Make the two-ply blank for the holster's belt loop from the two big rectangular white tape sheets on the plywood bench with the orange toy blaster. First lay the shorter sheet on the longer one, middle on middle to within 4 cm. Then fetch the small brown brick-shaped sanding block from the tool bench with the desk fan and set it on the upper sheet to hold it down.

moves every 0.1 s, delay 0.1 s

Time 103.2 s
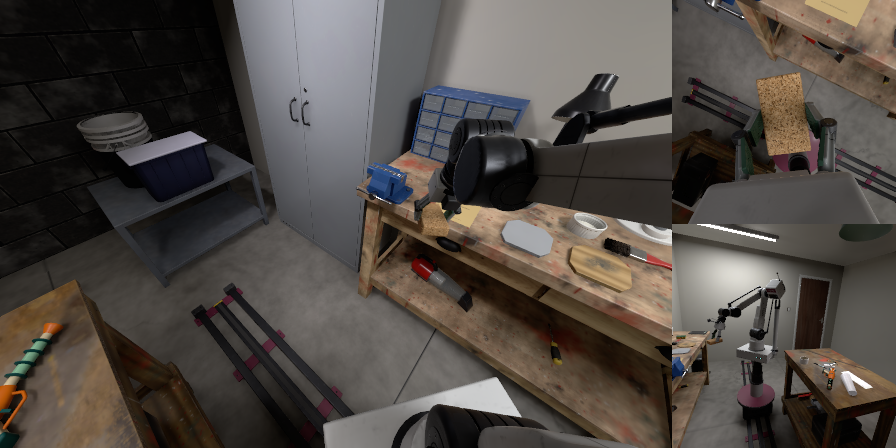C542 R561600369504593536600500491060e544493233 E488542

B525516590
B527515591
B529513592
B530511592
B531509593
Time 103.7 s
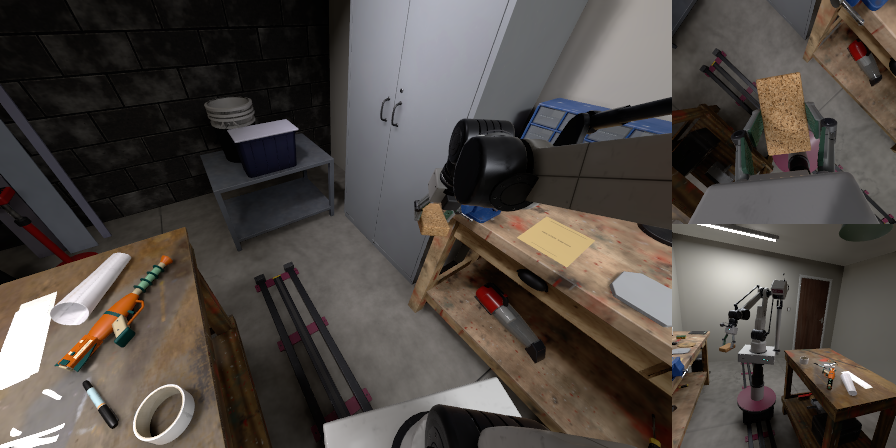C542 R560600369504593535600500490060e544493233 E488542

B532507593
R500500500 B533505593
B533503592
B532501592
B531499591
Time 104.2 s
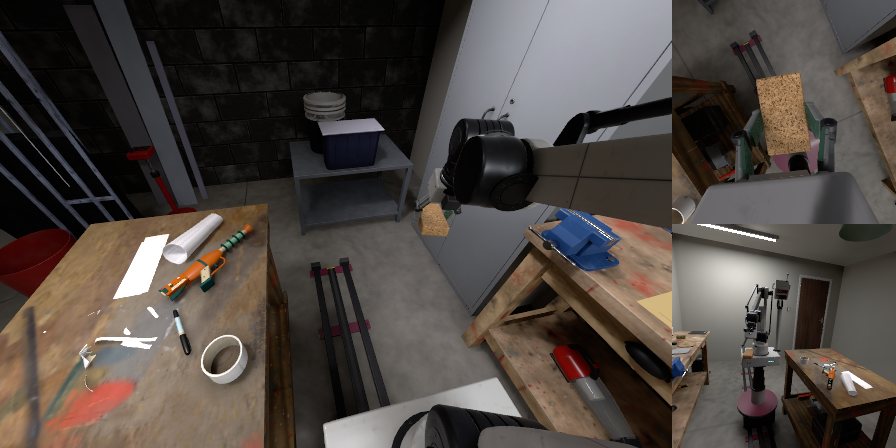C542 R560600369504593535600500490060e544493233 E488542

B530497591
B529495589
B527493588
B526492586
B524491585
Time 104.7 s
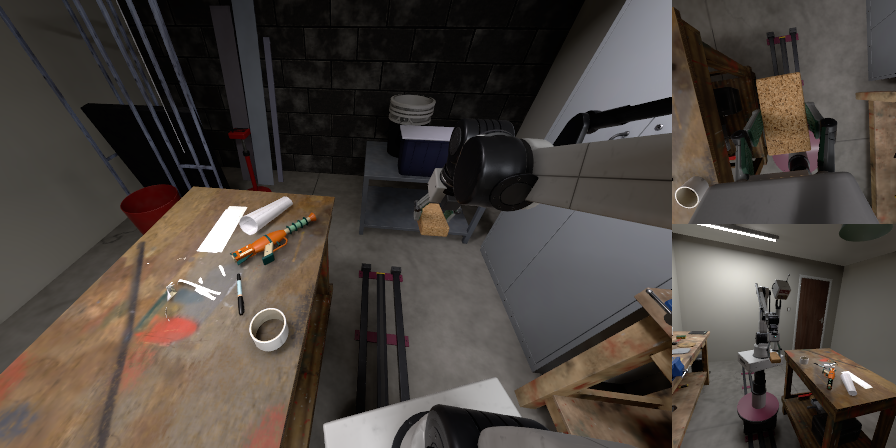C542 R560600369504593535600500490060e544493233 E488542

B522490583
B519489581
B517489578
B516490576
B514490573
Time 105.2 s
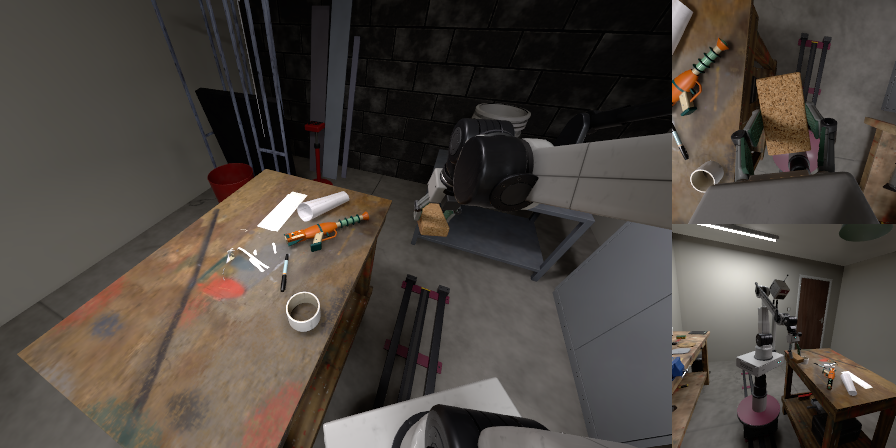C542 R560600369504593535600500490060e544493233 E488542

B511489570
B510490567
B509491564
B507492561
B506492557
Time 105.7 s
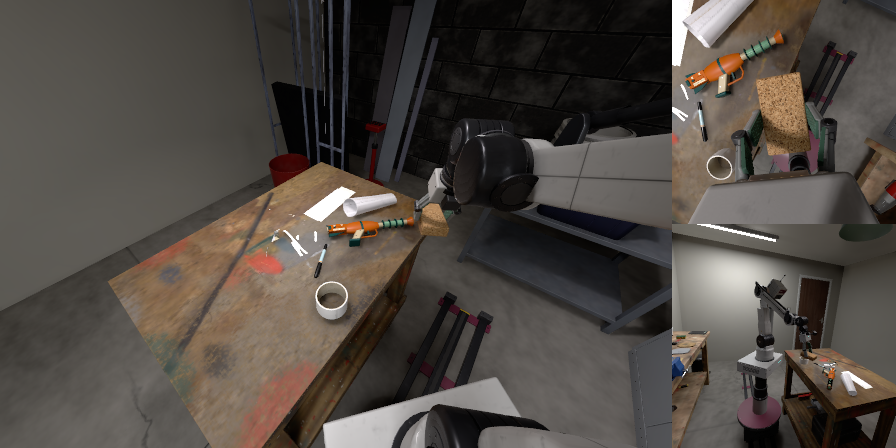C542 R561600369504593535600500491060e544493232 E488542

B505493554
B504494550
B503495546
B502496542
B502496538
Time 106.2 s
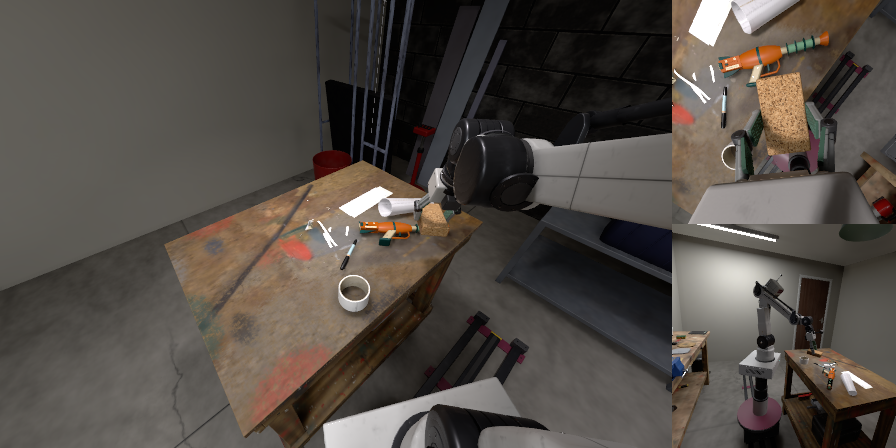C542 R560600369503593536600500491060e544493233 E488542

B502497534
B501497530
B500498526
B501499521
B501499517
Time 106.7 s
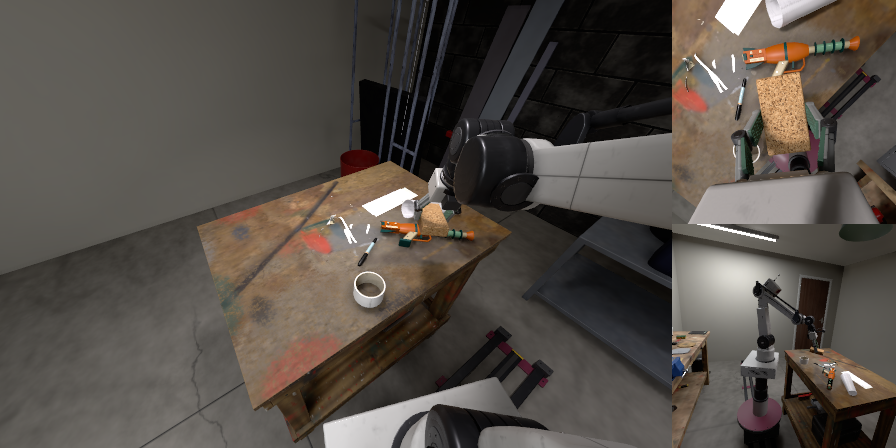C542 R560600369503593536600500491060e544493233 E488542

B500499512
B500499508
hold
hold
hold
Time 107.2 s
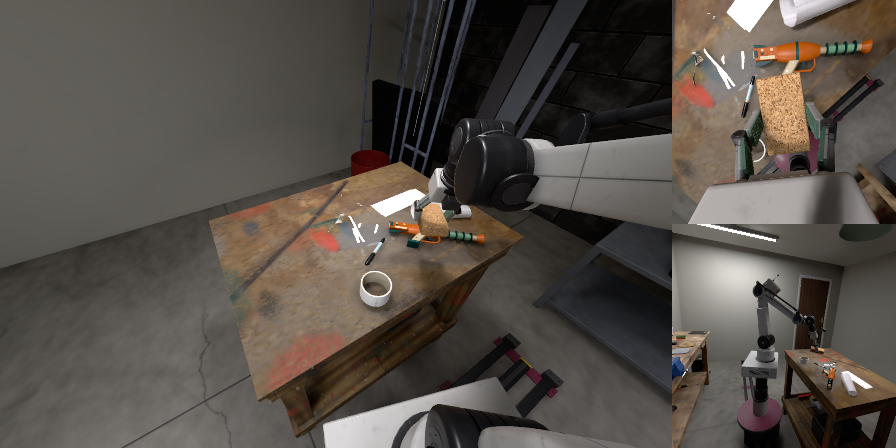C542 R561600369503593536600500491060e544493232 E488542

hold
hold
R500502512500503500500
R499504525500506500500
R499506542501510499500
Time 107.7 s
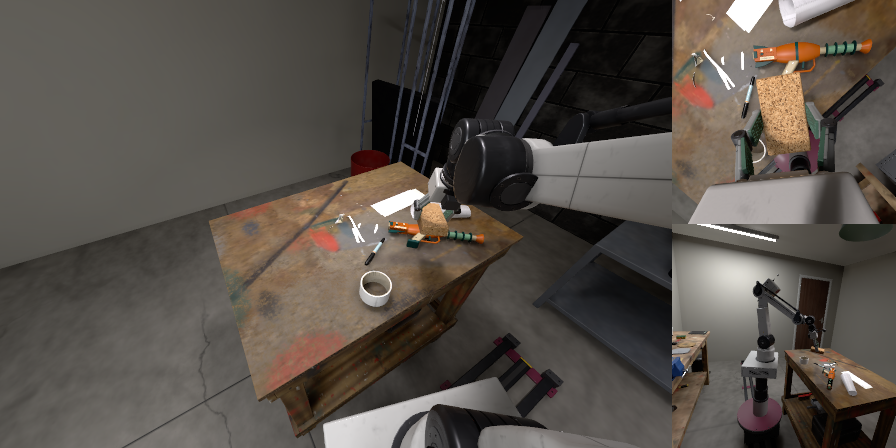C542 R560600371504593536599500489060e544492233 E488542

R498507553501514499500
R498508561502518499500
R498509566502522499500
R498510567502524499500
R498509567502525499500
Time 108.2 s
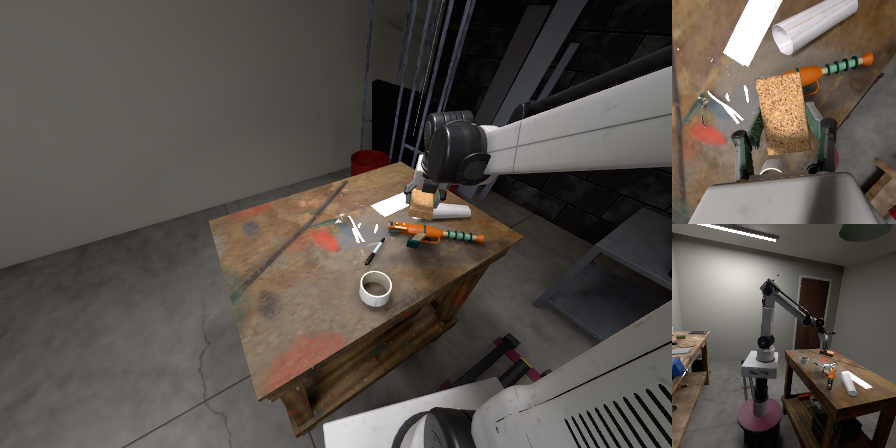C542 R560603392512593535595499468060e547491255 E488542

R498509565503525498500
R498509565503525498500
R498509565503525498500
R498510566503524499500
R498511568502524499500
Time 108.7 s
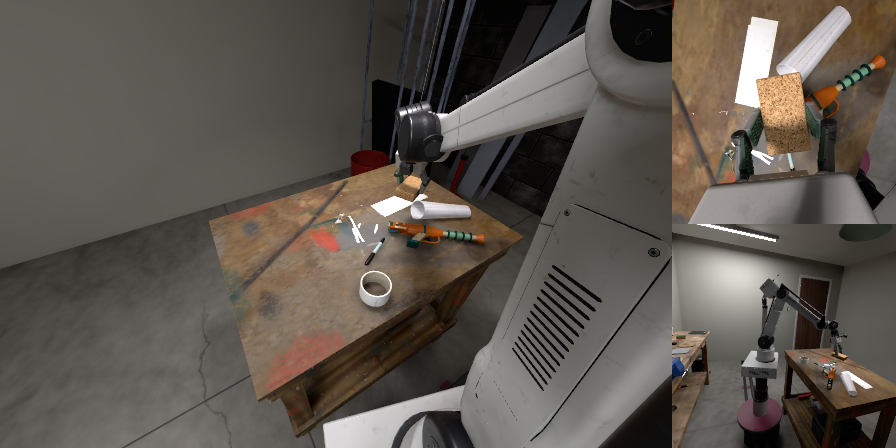C542 R559607417526591531579499439060e546495282 E488542

R498513569502523499500
R500520567502521498500
R502529564502518498500
R505541553502512499500
R507552541
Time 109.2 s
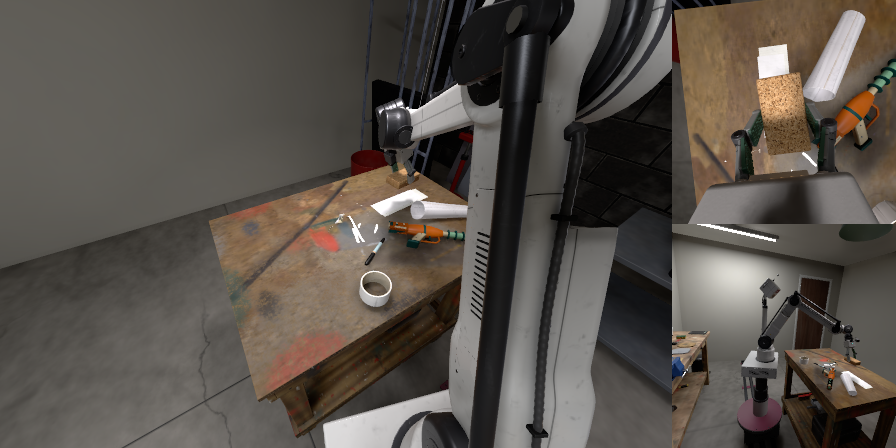C542 R558614443535590524558499419060e543507310 E488542

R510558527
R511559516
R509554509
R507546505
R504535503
